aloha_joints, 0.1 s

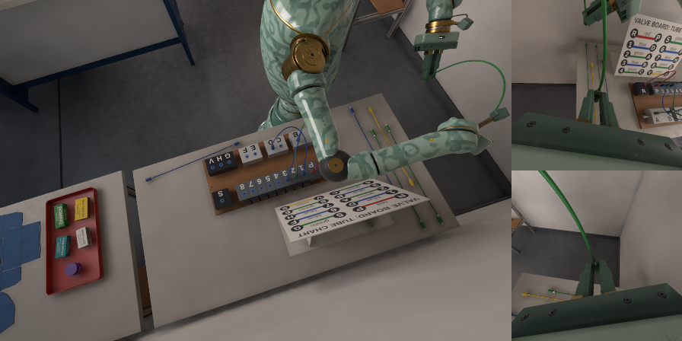R joints 72 53 -53 98 -111 69 -46, 598 -208 1106, 51 59 -63, 83 -52 19, 12. L joints 77 30 -63 122 -137 80 3, 442 -32 1109, 32 -68 -66, -89 -46 5, 12. Torso joints 341. Base. Camera 190 -764 1801, -20 27 -94, 91 41 -7
[1.341, 0.518, -1.097, 2.136, -2.391, 1.402, 0.049, 0.11, 1.261, 0.924, -0.920, 1.705, -1.940, 1.198, -0.795, 0.11, 0.341, 0.000, 0.000, 0.000]

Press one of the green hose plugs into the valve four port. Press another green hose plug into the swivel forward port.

[1.246, 0.531, -1.069, 2.167, -2.479, 1.266, 0.073, 0.00, 1.158, 0.940, -0.839, 1.754, -1.848, 1.109, -0.684, 0.00, 0.341, 0.000, 0.000, 0.000]
